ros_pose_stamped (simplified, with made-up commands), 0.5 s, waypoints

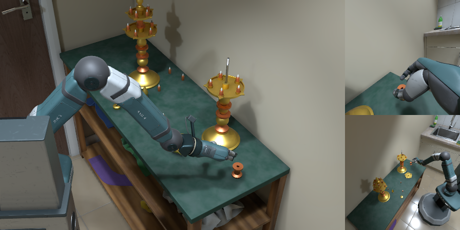R 151 -642 116, 58 -53 -62, -64 -76 5, 18, tips 15 24 124, 15 70 125, 6 43 74. Base. Camera -988 -404 1253, 76 -3 -65, -4 -100 0
pose: {position: {x: 0.1513, y: -0.6424, z: 0.1162}, orientation: {x: 0.850, y: -0.300, z: 0.400, w: 0.168}}
gripper: {position: 0.0177}
thumb: {thumb_x: 0.0147, thumb_y: 0.0240, thumb_z: 0.1239}
index: {index_x: 0.0150, index_y: 0.0700, index_z: 0.1255}
middle: {middle_x: 0.0062, middle_y: 0.0434, middle_z: 0.0740}
base: {forward: 0.0000, left: 0.0000, turn_left: 0.000}

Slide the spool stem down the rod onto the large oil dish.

pose: {position: {x: 0.1412, y: -0.6475, z: 0.0740}, orientation: {x: 0.809, y: -0.330, z: 0.451, w: 0.182}}
gripper: {position: 0.0178}
thumb: {thumb_x: 0.0146, thumb_y: 0.0241, thumb_z: 0.1239}
index: {index_x: 0.0149, index_y: 0.0696, index_z: 0.1256}
middle: {middle_x: 0.0060, middle_y: 0.0437, middle_z: 0.0737}
